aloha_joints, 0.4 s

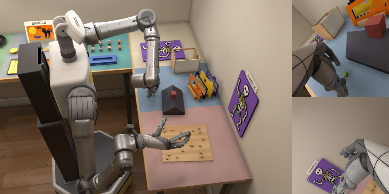R joints -9 26 54 144 -122 60 -93, 434 -405 294, 84 54 3, 54 -84 0, 104, tips 9 -10 133, 25 112 135, 7 113 135, -11 113 131. L joints 97 24 -99 113 -112 99 -27, 467 38 24, 5 5 -100, -74 -67 -7, 23, tips 15 -23 122, 17 -78 124, 7 -47 80, -10 -44 71. Torso joints 635. Base. Camera 148 -1020 1233, 16 64 -75, 97 -25 0
[1.699, 0.414, -1.736, 1.964, -1.947, 1.728, -0.479, 0.23, 0.015, -0.023, 0.122, 0.017, -0.078, 0.124, 0.007, -0.047, 0.080, -0.010, -0.044, 0.071, -0.159, 0.450, 0.940, 2.513, -2.122, 1.040, -1.624, 1.00, 0.009, -0.010, 0.133, 0.025, 0.112, 0.135, 0.007, 0.113, 0.135, -0.011, 0.113, 0.131, 0.635, 0.000, 0.000, 0.000]

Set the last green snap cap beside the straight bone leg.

[1.677, 0.397, -1.753, 1.941, -1.965, 1.720, -0.471, 0.12, 0.017, -0.031, 0.122, 0.019, -0.069, 0.124, 0.007, -0.047, 0.079, -0.010, -0.043, 0.071, -0.159, 0.450, 0.940, 2.514, -2.122, 1.040, -1.624, 1.00, 0.009, -0.010, 0.133, 0.025, 0.112, 0.135, 0.007, 0.113, 0.135, -0.011, 0.113, 0.131, 0.635, 0.000, 0.000, 0.000]
